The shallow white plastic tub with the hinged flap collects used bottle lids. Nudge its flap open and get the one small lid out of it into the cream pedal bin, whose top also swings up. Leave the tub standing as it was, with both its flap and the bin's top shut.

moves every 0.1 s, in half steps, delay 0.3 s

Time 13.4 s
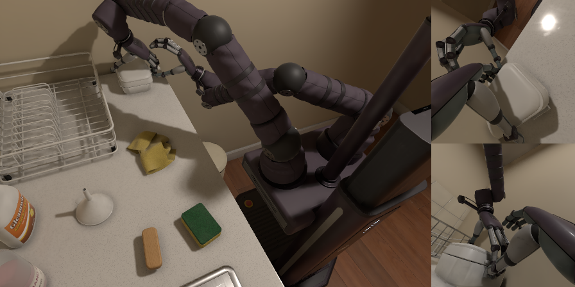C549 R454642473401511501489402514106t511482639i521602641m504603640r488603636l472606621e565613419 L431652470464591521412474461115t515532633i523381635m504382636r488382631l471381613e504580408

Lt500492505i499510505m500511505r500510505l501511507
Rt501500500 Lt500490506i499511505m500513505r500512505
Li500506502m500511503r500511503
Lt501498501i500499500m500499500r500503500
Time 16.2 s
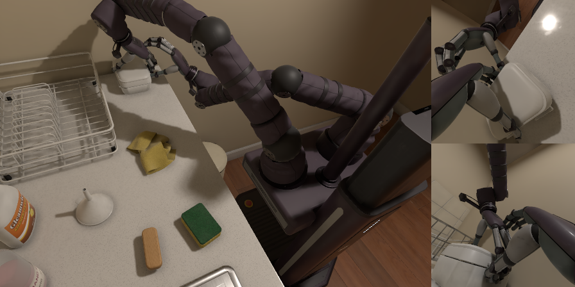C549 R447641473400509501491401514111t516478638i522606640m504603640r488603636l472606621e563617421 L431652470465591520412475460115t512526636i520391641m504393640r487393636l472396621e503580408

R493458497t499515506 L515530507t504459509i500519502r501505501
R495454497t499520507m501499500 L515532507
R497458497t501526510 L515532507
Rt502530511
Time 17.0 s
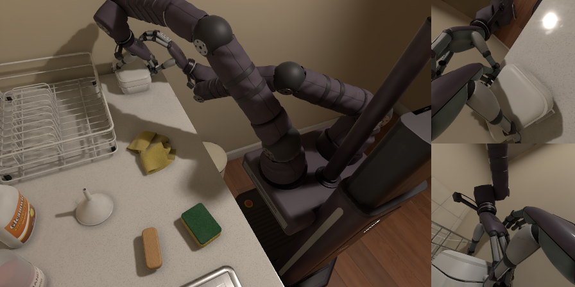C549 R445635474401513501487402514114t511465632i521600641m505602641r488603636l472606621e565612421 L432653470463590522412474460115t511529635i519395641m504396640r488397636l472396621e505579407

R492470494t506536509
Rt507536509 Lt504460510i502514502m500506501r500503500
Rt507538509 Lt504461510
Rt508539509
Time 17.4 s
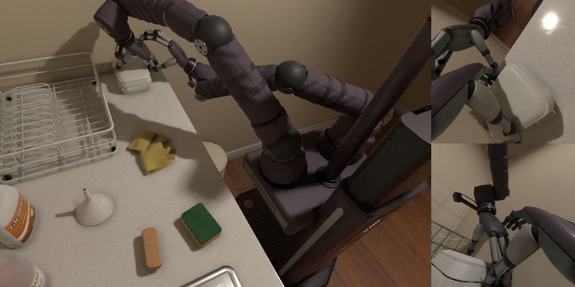C549 R446636474401515501485402514114t512472636i521602641m504603641r488603636l472606621e565612421 L432653471464591521412474460115t511530634i518396641m504397640r488397636l472396621e504579407

Rt508540509 Lt504462510
Rt508541509
R491466491
R489456490 L513536506
R488452488t508540509 L515538507
hold
R490458489500498513500t509541509
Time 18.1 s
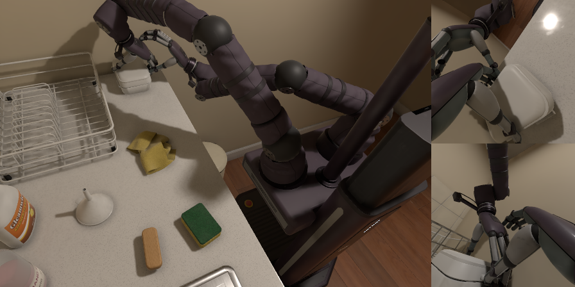C549 R446635474401516501485402514114t513473636i521602641m504603641r488603636l472606621e565611421 L432653471464591521412475460115t511530634i517396640m504397640r488397636l472396621e504579407

hold
hold
Rt510541509
hold
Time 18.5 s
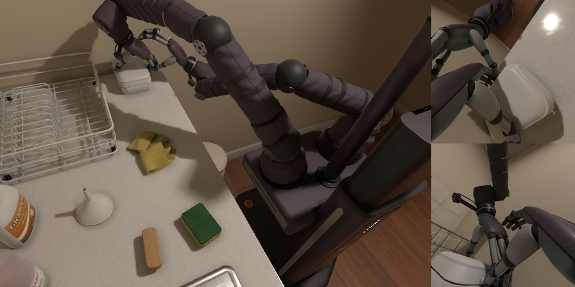C549 R446634474401515501485402514114t512471635i521602641m504603641r488603636l472606621e565611421 L432653470465591521412476460115t510531634i517396641m504397640r488398636l472396621e504579407

hold
Rt510541509
hold
hold
Rt509539508
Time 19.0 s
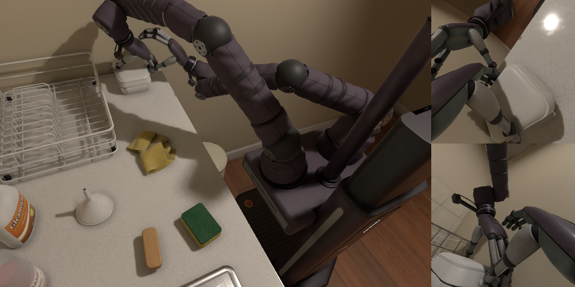C549 R446634474401515501485402513114t514473636i521602641m504603641r488603636l472606621e565611421 L432653470465591521412475459115t510531634i516397641m504397640r488397636l472396621e504579408

hold
hold
Rt509539508
hold
hold
hold
hold
Rt509538508
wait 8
Rt509537508
hold
hold
hold
R497482492t508537508 L511532505
R504498495 L509524504
R511512496 L505516503
R515520496 L502510501
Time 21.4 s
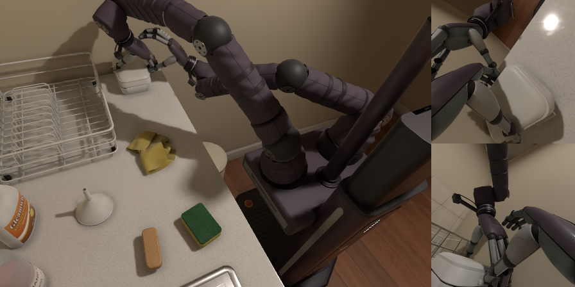C549 R446634474401516501485402513114t514473636i521602641m504603641r488603636l472606621e565611421 L432653470465591521412475459115t510531634i516397641m504397640r488397636l472396621e504580408

R519522493t506528506e494520493 L500506500
R522520490t504521504 L500504500
R517516486t502514502
R508516484t501506501 Lt503462509i501516502m500508500r499505500
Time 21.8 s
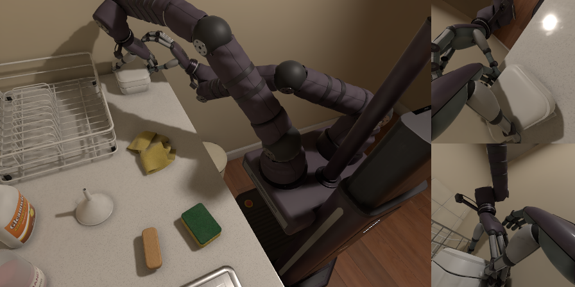C549 R448637474401514501487402513101t518486641i521602641m504603641r488603636l472606621e565612421 L432652470464591520412474460115t510530635i518396641m504397640r488397636l472396621e504580408

R495514487t498497500 Lt502461509i501518502m500510500
R487510490t496483497 L504508502t502461509i501519502r500506501
R486504498t495478495 L504510502r500507501
R485506504t495474493 L505510503
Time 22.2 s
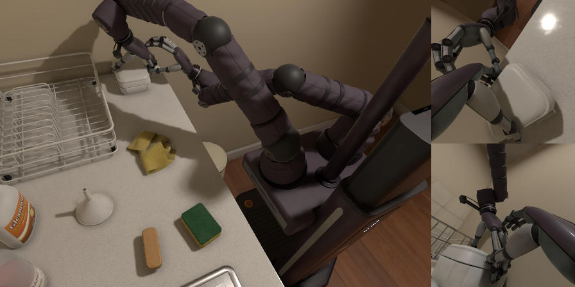C549 R450641472401511500490401514083t520504645i521602641m504603641r488603636l472606621e564615419 L431652470464591521412474461115t512527636i519394641m505395640r488396636l472396621e504580408

R484510510t495472492m501499500 L505512503t501460509r500506501
R484514515t494471491
R486516511t493469490 L505512503
R487520509t491469489
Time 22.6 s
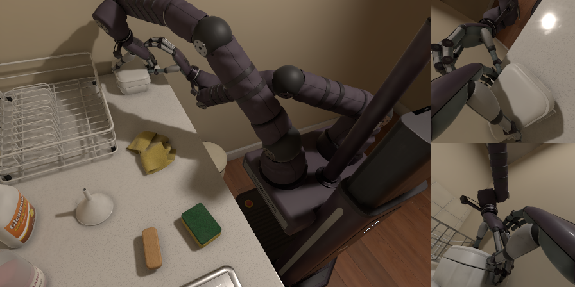C549 R449640471400510500491401514088t519500644i521602641m503603641r488603636l472606621e564615419 L431652470463591521412473461115t512528636i519395641m505396640r488396636l472396621e504580408

Rt489469489
Rt488468488
Rt487468487
R492524503
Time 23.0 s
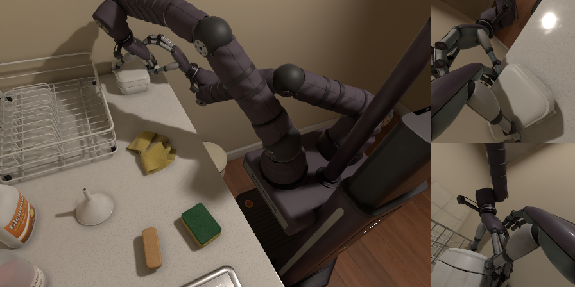C549 R448638472401510499490402515095t521492642i521602641m504602641r488603636l472606621e564615421 L431652470463590521412473461115t511528635i519395641m504396640r488397636l472396621e504580408

R499506497503504499500t486468486
R505490494t486468485
R516486494503506499500t487469485
R529496500503508499500t491472486 Lt501460509r501505500
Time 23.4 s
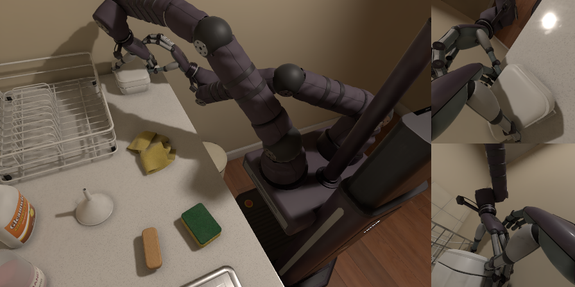C549 R448638472401510499490402515098t519489642i521602641m504602641r488603636l472606621e564614420 L431652470463590521412473460115t511528635i519395641m504396640r488397636l472396621e504580408

R530516501503508499500t495477488 L504512502
R523520497502506501500t505506504
R510528498502506501500t508513507e494518489
R499530497500506500500t507515507 L505512503
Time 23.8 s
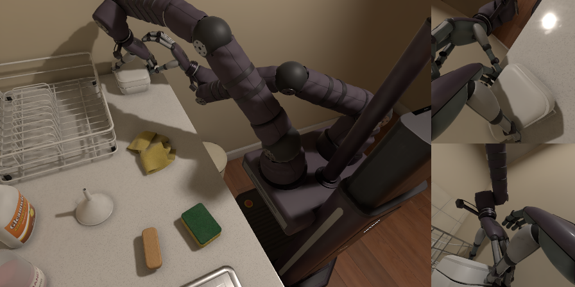C549 R450636471401511503490402515114t506465632i521602641m504602641r488603636l472606621e566611418 L431652470463591521412474461115t511528635i519395641m505396640r488396636l472396621e504580407

R489522495t504510504
R483510494
R480504495
R478502494i500500499
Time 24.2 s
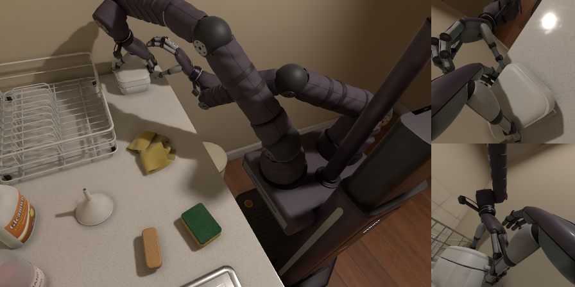C549 R451641471401510506491401514108t514479639i521602641m504602641r488603636l472606621e565614416 L431652470463591521412474461115t511528635i519395641m505396640r488396636l472396621e504579407

R480502500m500499500
R482502505m500497501
R485502509
R486502511t500501501i500498501m500496501 Lt501461509i500519502r501506501
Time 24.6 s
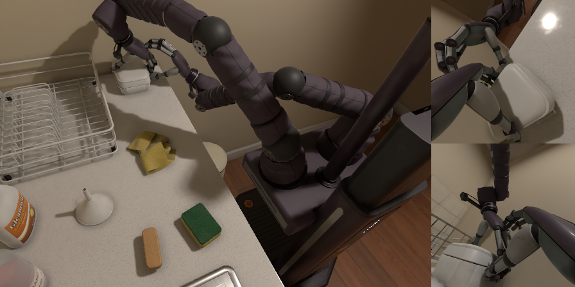C549 R448642471401509507492401515108t515481639i521603641m504605640r488603636l472606621e564615417 L431652470464591521412474460115t511528635i519395641m505396640r488396636l472396621e504580407

Rt500502501i499497501m500496501
Ri499497502m500495501 Lt505458509i501517502m499509500r499505501
Rt500504502i498497502
Ri498496502 L508512502
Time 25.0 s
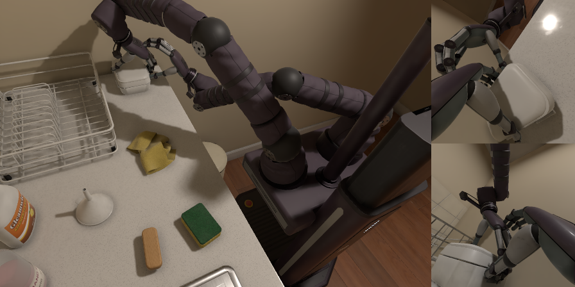C549 R447641472401508507493401514110t515479639i522604639m504604640r488603636l472606621e564617419 L431652470465591520412475460115t510528635i519395641m505396640r489396636l472396621e503581408

Rt500505501i497496501m500495500
R490502502t500506502
R487500500i497495501 L510514502
R485496500t500506502m501495500 L512518503
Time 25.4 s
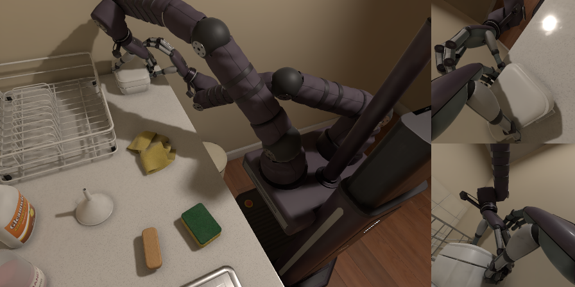C549 R447641472401508506493401514110t515479638i522604640m504604641r488603636l472606621e563617419 L431652470465592519412475460115t511527636i519394641m504395640r488395636l472396621e503581409

R483486499t500507502 L512520503
R483474499t500508502i497495502 L514524504
R485466500t500504502 L515526505
R487458499t501505502 L517528506
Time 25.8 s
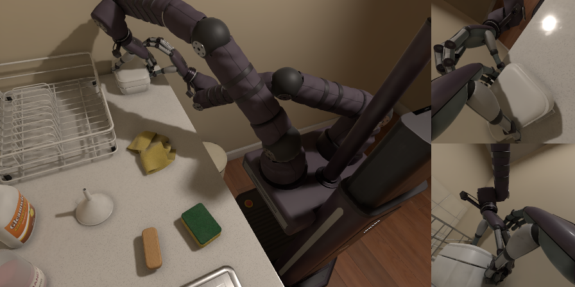C549 R447641472401508507493401514110t515478637i522603640m504602640r488603636l472606621e564617419 L431652470465592519412475460115t511527636i519394641m504395640r488395636l472396621e503581409

R490454498t501506503m500499501 L516532508
R494454495t502507504m500500501 L518534508
R494460493t504512506i501499500m500502501
R496470494t505509506i502502499m500503500
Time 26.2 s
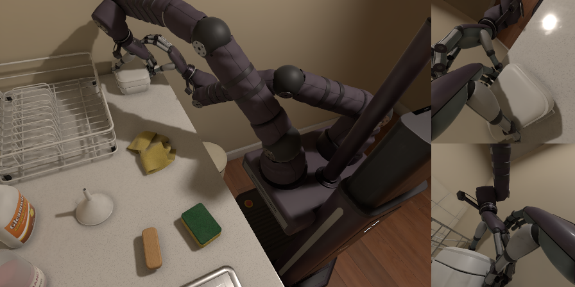C549 R445638472401510507491401514114t512468632i518602641m505599640r488603636l472606621e564615419 L431652470464591520412474460115t510528636i518394641m504395640r488395636l472396621e504580408

Rt507513507i502503499
Rt507510506i501503499 Lt505459510m500508501
R495486496t508514507
R498488495t508510506 L513530506
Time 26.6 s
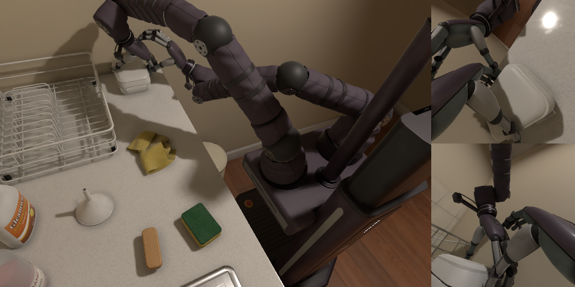C549 R445634472401512507489402514114t509464630i520600641m505601641r488603636l472606621e565611419 L431652470463590521412473460115t510529635i518395641m504396640r488397636l472396621e504579407

R509498495 L509522504t505459511i502514502m500506501
R523508497499498506500t508513507e498506490 L507514503
R538518500499498511500t508509506 L505506503t505460511i502512502r500503500
R546522501500496515500t506506503 L504500502m500505500
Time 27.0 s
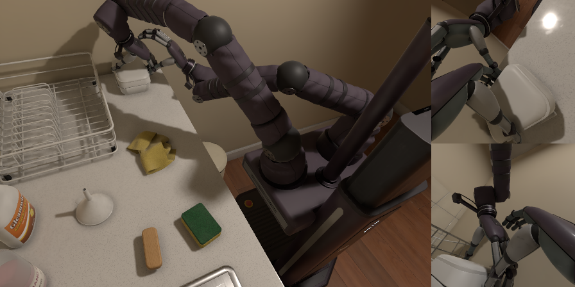C549 R445633472401512507489402514114t511464630i521602641m505602641r488603636l472606621e566611419 L432653470464591521412474460115t510531634i518397641m504398640r488398636l472396621e504579407

R544522505500496520500t503504501 L504498502t504460510i502514501
R537516506499494522500t498506503 L504498502t503459510i501517502m500508500
R534516507500492529500t496505503 L508500502m500509500r500505500
R536518508499490535500t496503502 L512500503i501520502m500510500
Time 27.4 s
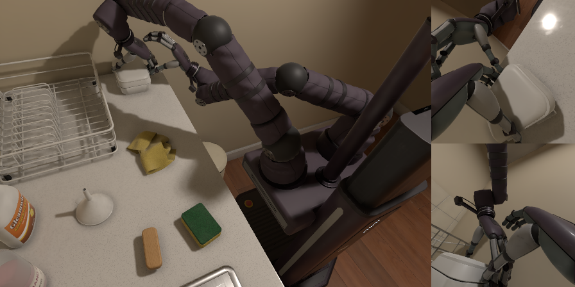C549 R450636472400508506493401514112t519475636i521602641m505602641r488603636l472606621e565612417 L432652471464591521412474461115t511529635i519396641m504397641r487397636l472396621e504579407

R541520508499490539500 L520500505t501461509m500511500r500506501
R542522509499490539500 L523500506t501462509r500507501e509494504
R542522509499490539500 L525502507
R541522508499490539500 L525502507
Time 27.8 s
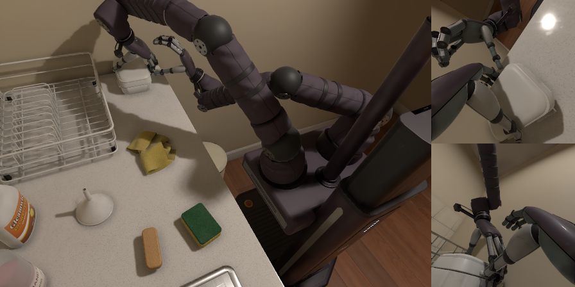C549 R456638473400492502508401514106t516481639i521602641m505602641r488603636l472606621e563618421 L432652471463591521412473461115t512527636i519394641m504396641r488396636l472396621e505579407

R534518507499492535500 L523502506
R529514504501494527500 L520502505
R518508504500496515500
R511502501
